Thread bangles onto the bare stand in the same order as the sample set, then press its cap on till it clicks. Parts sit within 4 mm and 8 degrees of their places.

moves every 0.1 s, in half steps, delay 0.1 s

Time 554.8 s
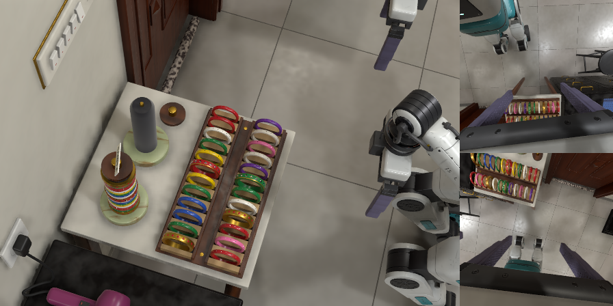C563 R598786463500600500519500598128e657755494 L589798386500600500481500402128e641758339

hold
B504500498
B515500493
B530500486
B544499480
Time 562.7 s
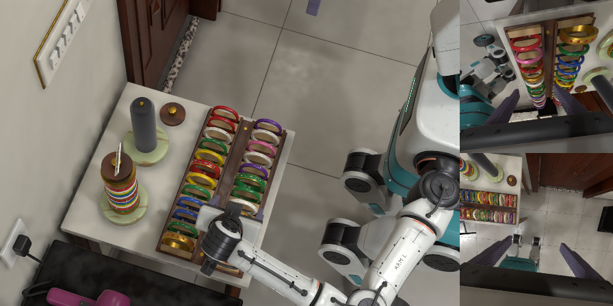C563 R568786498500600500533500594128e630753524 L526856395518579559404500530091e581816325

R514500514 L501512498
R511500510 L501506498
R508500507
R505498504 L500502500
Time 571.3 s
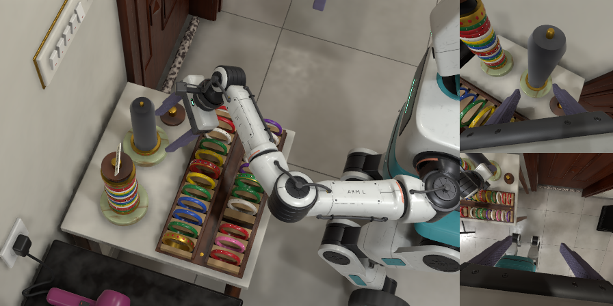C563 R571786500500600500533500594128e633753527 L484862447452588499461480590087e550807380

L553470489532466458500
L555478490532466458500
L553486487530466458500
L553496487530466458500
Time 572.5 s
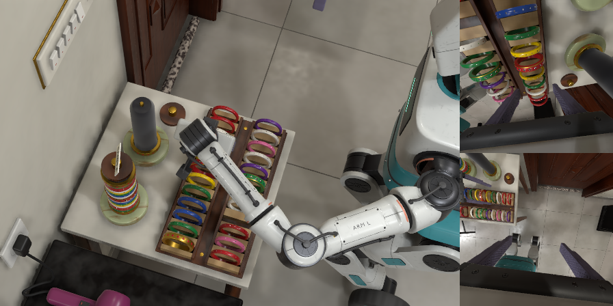C563 R571786500500600500533500594128e633752527 L512861442515586549405499531087e555819357

hold
hold
L500502500500500500500
hold
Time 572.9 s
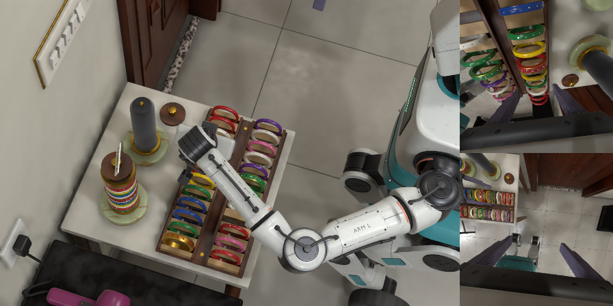C563 R571786500500600500533500594128e633752527 L512861442516585551405500530087e555819357

hold
L500520500
L498538499
L498548499
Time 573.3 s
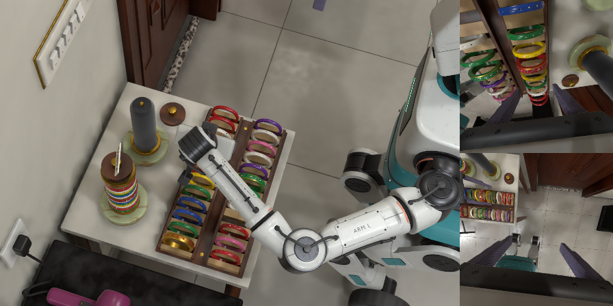C563 R571786500500600500533500594128e633752527 L512864441516585551405500530087e555821357

L500548500
L500538500
L500522500500500500474
L500510500
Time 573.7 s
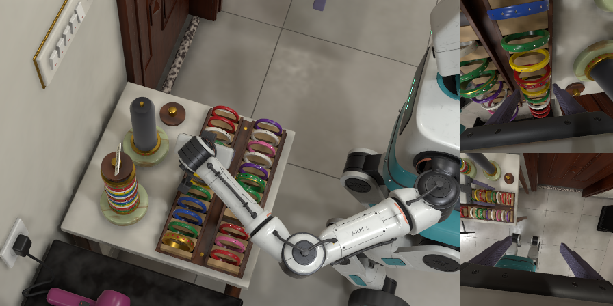C563 R571786500500600500533500594128e633752527 L512873441516585551405500530087e555825356

hold
hold
hold
hold
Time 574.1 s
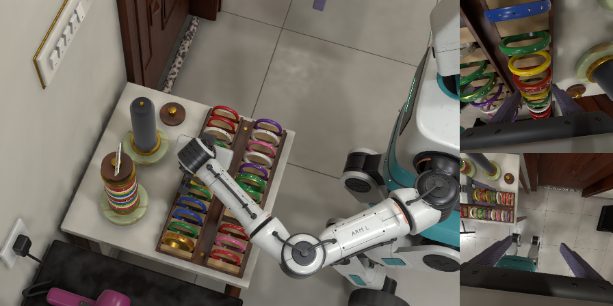C563 R571786500500600500533500594128e633752527 L512874441516585551405500530070e556825356

hold
hold
L500480500
L499460502497500501500
L499450504493504508500e491466512
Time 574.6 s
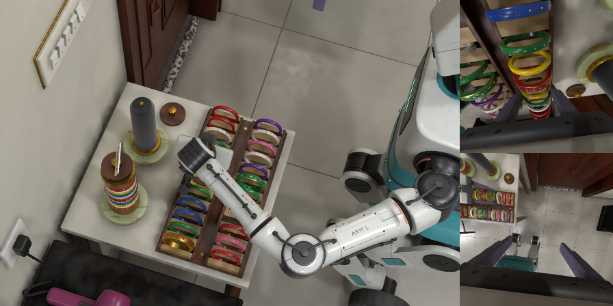C563 R571786500500600500533500594128e633752527 L512871441516585551404500530070e555823357

L494448504486508514500
L490444505480514520500
L483442505475518527500
L476438502471522534500
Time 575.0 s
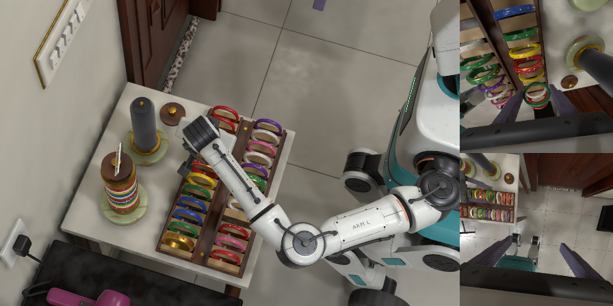C563 R571786500500600500533500594128e633752527 L510859442509591540408492538070e553814363

L470432500467524537500
L465430498465526538500
L458428498462526540500e502432554
L453428500462526541500
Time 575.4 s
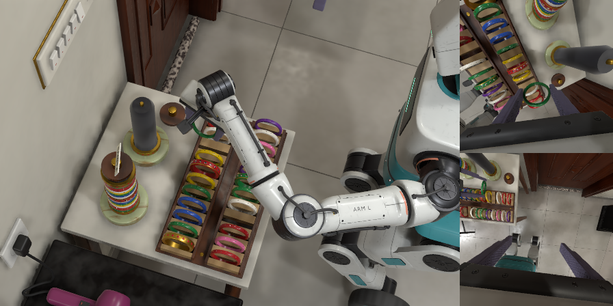C563 R571786500500600500533500594128e633752527 L503844442487598516421480558070e552801374

L447428500463526544500
L441434500463526544500
L436440500463526544500
L433450503462526541500
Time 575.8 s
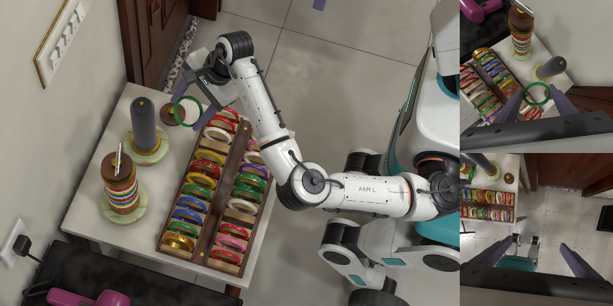C563 R571786500500600500533500594128e633752527 L491829442458590494442478578070e553791384

L430462507462526541500
L429480508464526542500
L435496510465526538500
L447512511470522530500e496508505
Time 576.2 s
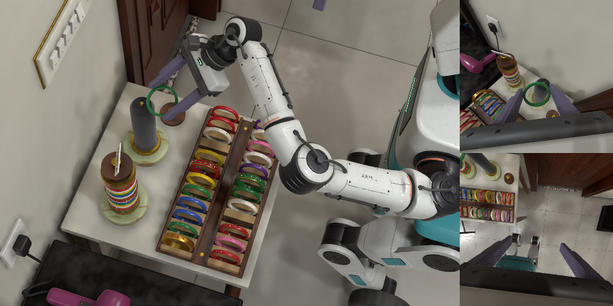C563 R571786500500600500533500594128e633752527 L476822443430569482464488592070e554790389

L460518511477518523500e497508501
L474516508484514515500
L486512503490508509500
L494506500496504505500
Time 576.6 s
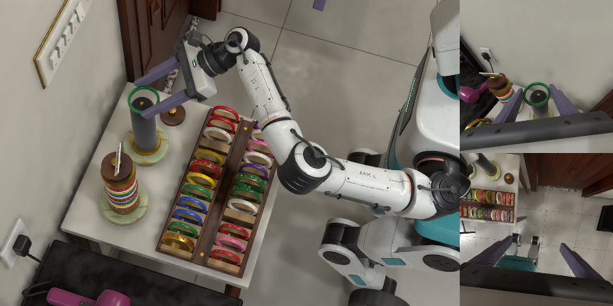C563 R571786500500600500533500594128e633753527 L468825445418554481477499597070e553791389

L497504501
hold
hold
hold
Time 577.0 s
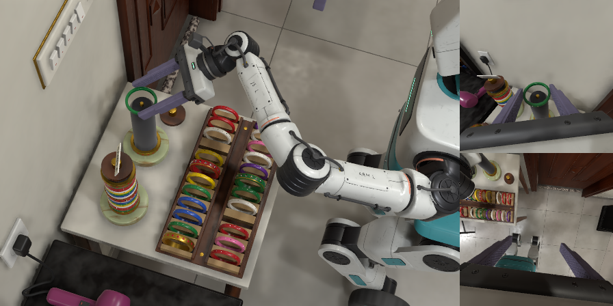C563 R571786500500600500533500594128e633753527 L468826446417553481478500597070e553792389

hold
L500514500
L500530500
L500548500497500501500
L500562500
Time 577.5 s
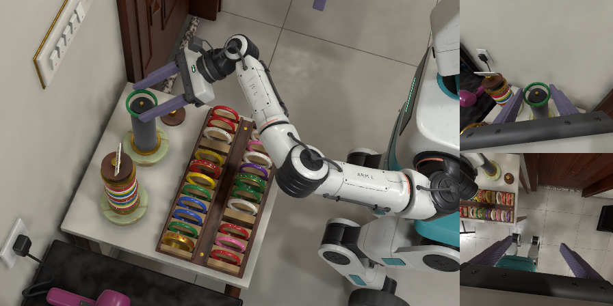C563 R571786500500600500533500594128e633753527 L468832446417553481478500597070e552794389

L500578500500500500500
L500586500
L500592500
L500590500e493534508
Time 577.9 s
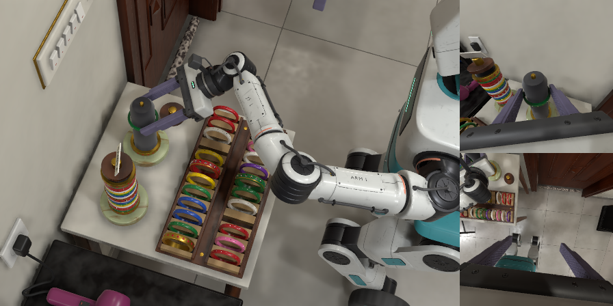C563 R571786500500600500533500594128e633753527 L468850445417553481477500597070e550803389

L502582501
L502572501
L500562500
L500548500
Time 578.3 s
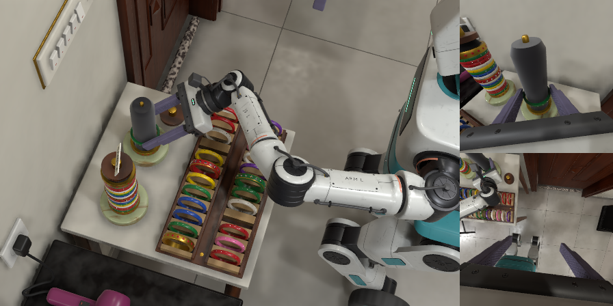C563 R571786500500600500533500594128e633752527 L468867446417553481478500597070e549810391

L500532500
L500518500500500500517
L500510500
hold
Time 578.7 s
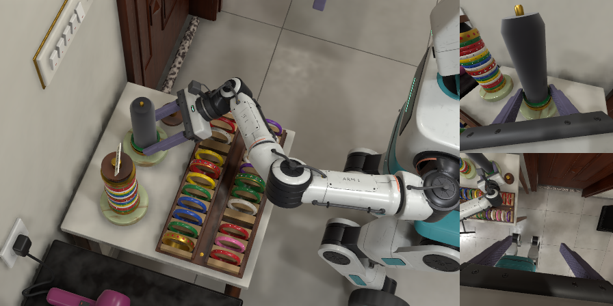C563 R571786500500600500533500594128e633752527 L468871446417553481477500597070e549813391

hold
hold
hold
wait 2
L511492504505496493500
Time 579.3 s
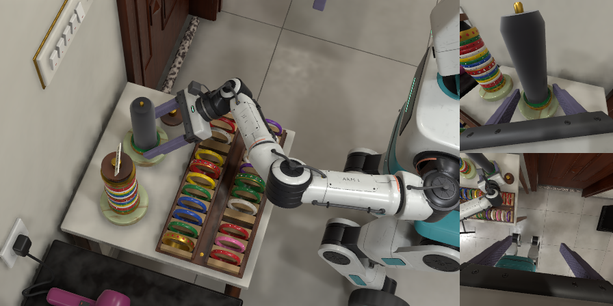C563 R571786500500600500533500594128e633752527 L468872446417553481477500597087e549813391

L525484507511490487500
L535476510516486478500
L540472512523482472500
L545468512528478470500
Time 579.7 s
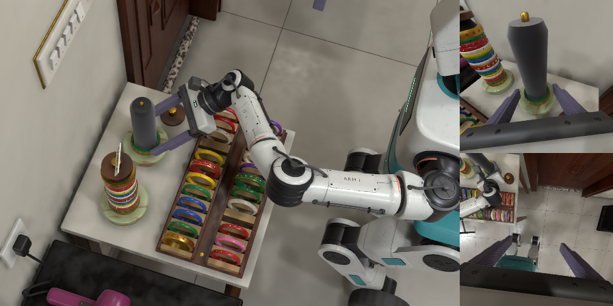C563 R571786500500600500533500594128e633752527 L473868447426564480469494595087e549809391

L549468511531476467500
L551470512533474463500
L554470511535472462500
L558474510535472462500
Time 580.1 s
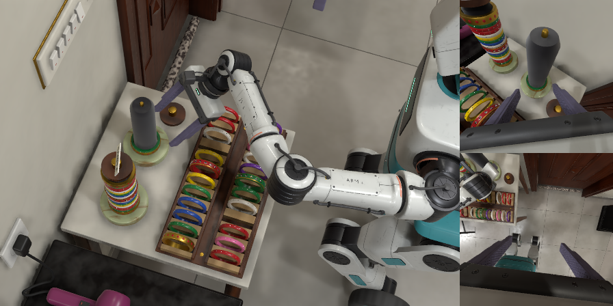C563 R571786500500600500533500594128e633752527 L484861450449585487449482584087e549806390

L561480509535472462500e501492479
L562486512538472460500
L562490512538472459500
L562498510536472458500
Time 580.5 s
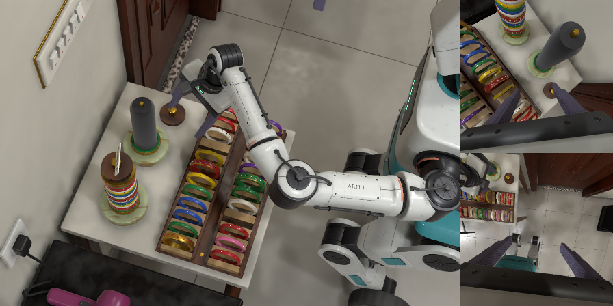C563 R571786500500600500533500594128e633752527 L498856453477597505427479565087e549807384

L562504512536472460500
L557512512536472460500
L550516514535474462500
L540518512530478468500e509536450
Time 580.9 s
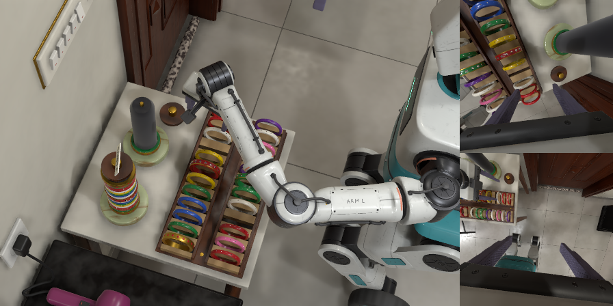C563 R571786500500600500533500594128e633752527 L510858455503595530411489543087e550815374

L531518509524482475500
L519512505518488481500
L509508503511492487500
L504504501506496494500
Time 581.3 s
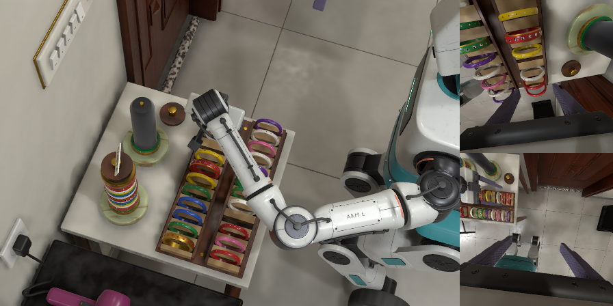C563 R571786500500600500533500594128e633752527 L516861457514588546405499531087e551820368

hold
hold
L500500500
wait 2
L500520500
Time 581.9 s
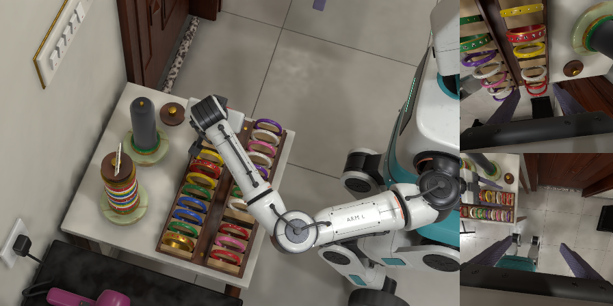C563 R571786500500600500533500594128e633752527 L517861457515587548405500530087e551821367

L498538499
L498548499
L500548500
L500538500
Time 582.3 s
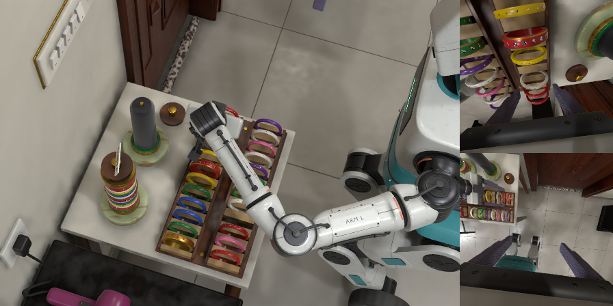C563 R571786500500600500533500594128e633752527 L516870457515587548405500530087e552825366

L501524498500500500474
L500510500
hold
hold
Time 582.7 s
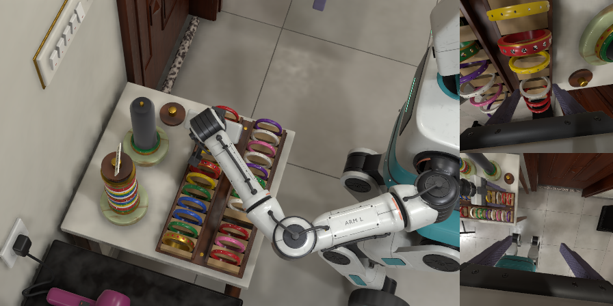C563 R571786500500600500533500594128e633752527 L516874457515587548405500530084e552827366

L500500500
hold
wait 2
L500480500
L500460500
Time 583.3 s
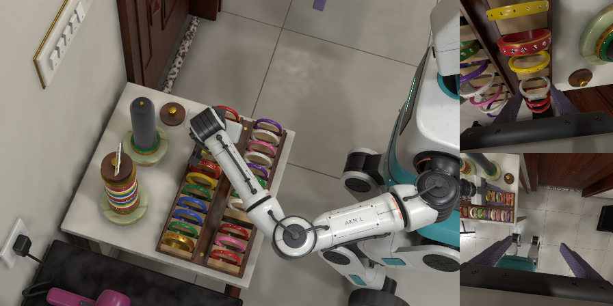C563 R571786500500600500533500594128e633752527 L517873457515587547405500530070e552826366

L499450504494504506500
L496448505488510517500
Re500500500 L490444505480516525500e491446531
L483440500476522532500
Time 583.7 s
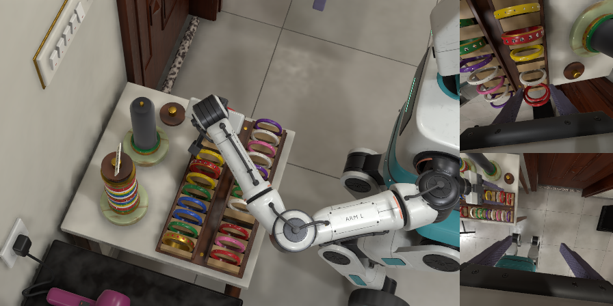C563 R571786500500600500533500594128e633752527 L516862458510590542407494535070e550818371

L475436498472526537500
L469434493469530540500
L460430488468530542500
L452428485467530544500
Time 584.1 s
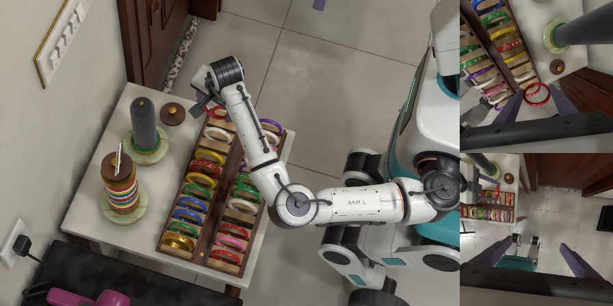C563 R571786500500600500533500594128e633752527 L510848457490597521420479556070e550805380

L444428484467530544500
L440430483467530544500e512446526
L433434478467528544500e514452516
L429440479467528544500
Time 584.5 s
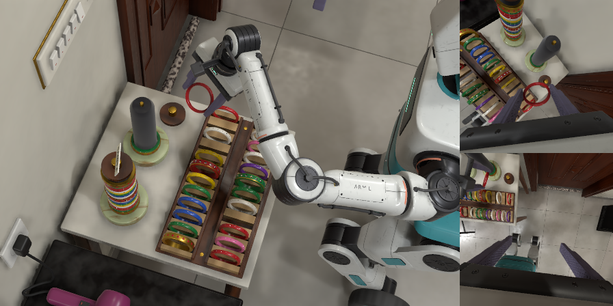C563 R571786500500600500533500594128e633752527 L498833453461592503443474578070e552793386

L425450479467530544500
L422460480467530545500
L424476481467530545500
L429492485468530542500
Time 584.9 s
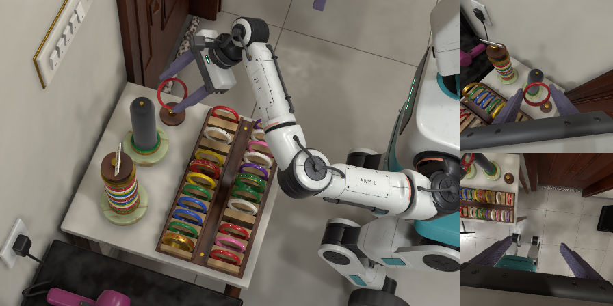C563 R571786500500600500533500594128e633752527 L481822448433574493470482594070e553791384

L440510489473526535500
L456520493477522528500
L472518496484516520500
L484512498491510512500
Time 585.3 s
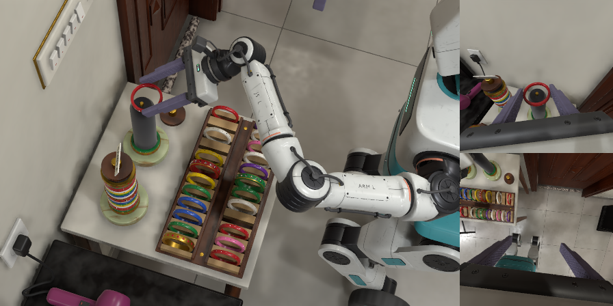C563 R571786500500600500533500594128e633752527 L469825446416554494491497600070e552795379

L492506499496506505500
L497504501497502501500
hold
hold
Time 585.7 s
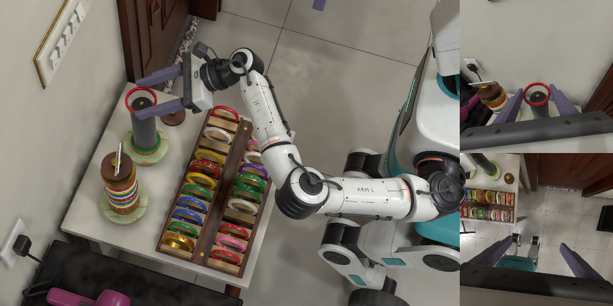C563 R571786500500600500533500594128e633752527 L468826446414550496495500600070e552796379

hold
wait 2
L502514501
L502530501499500502500
L501546498e498512495
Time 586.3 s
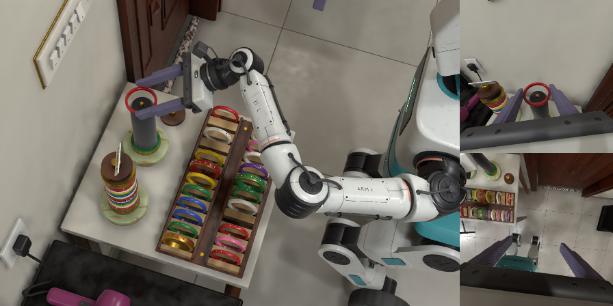C563 R571786500500600500533500594128e633752527 L468828446414550495495500600070e552797378

L500560500
L500574500
L500584500
L500586500
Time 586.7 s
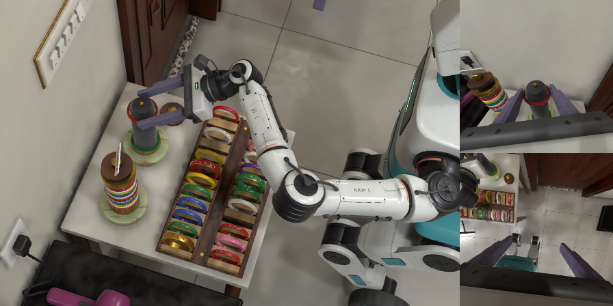C563 R571786500500600500533500594128e633752527 L468842446413550495495500600070e550803378

L501586498
L500580500500502500500
L500570500
L500558500
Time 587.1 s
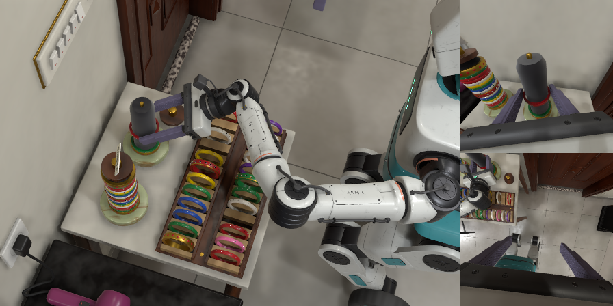C563 R571786500500600500533500594128e633752527 L468860446413550496495500600070e549811379

L500546500
L500530500e499510504
Re503498499 L502518501500500500517e499502504
L502510501
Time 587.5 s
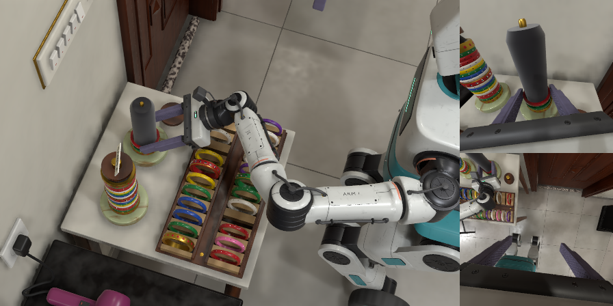C563 R571786500500600500533500594128e633752527 L468869446413550496495500600070e549814380

hold
hold
hold
hold
L512492502505494493500
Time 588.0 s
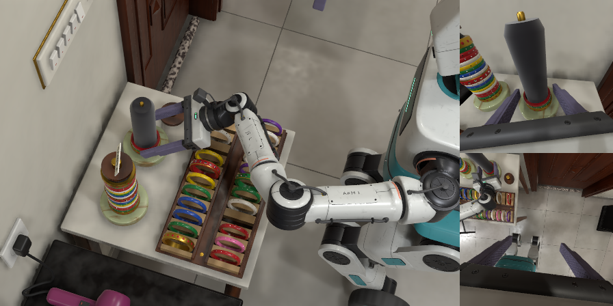C563 R571786500500600500533500594128e633752527 L468870446413550496495500600087e549815380

L526482503510488484500
L538474507517482476500
L543472511521476471500
L546470514525474466500
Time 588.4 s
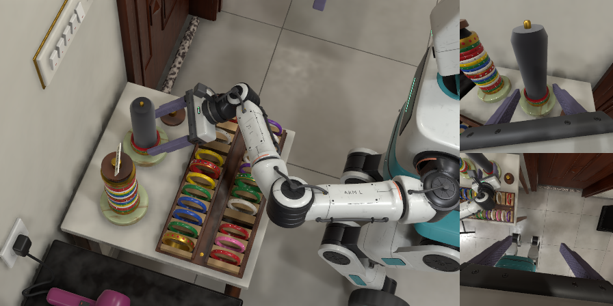C563 R571786500500600500533500594128e633752527 L474865447421561493484492598087e549811382

L549470518528472463500
L552470521531470462500
L555472524531468460500
L560476524532468458500
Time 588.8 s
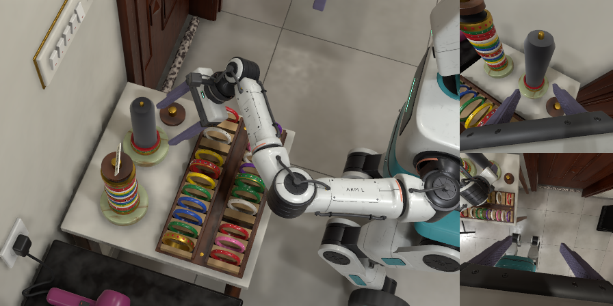C563 R571786500500600500533500594128e633752527 L485859451443582493460479589087e549808386

L563480525532468458500
L563488525532468458500
L565496527532468458500e501502498
L563504525532468458500
